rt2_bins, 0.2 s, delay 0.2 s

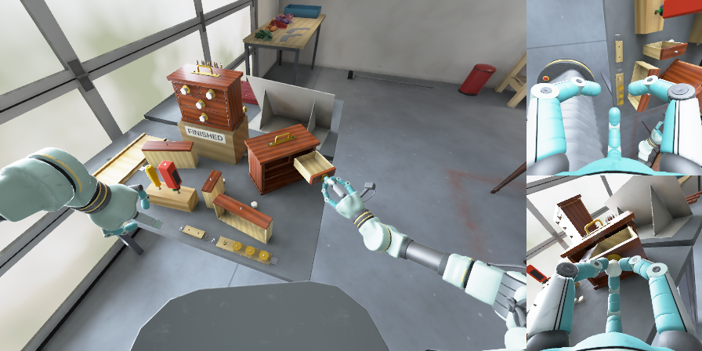R 580 -271 945, 92 39 1, 21 -48 -85, 16, tips 0 -17 144, 14 8 144, -14 8 144. L 404 265 1050, 28 -14 -95, 96 7 28, 43, tips 0 30 133, 25 -15 132, -26 -15 133. Base. Head -4 47. Camera 105 -6 1511, 68 -5 -73, -7 -100 0

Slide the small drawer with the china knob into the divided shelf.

0 134 131 128 128 128 128 216 128 128 128 128 128 128 128 128 128 128 128 128 128 128 128 178 128 128 128 128 128 128 128 128 128 128 128 128 128 128
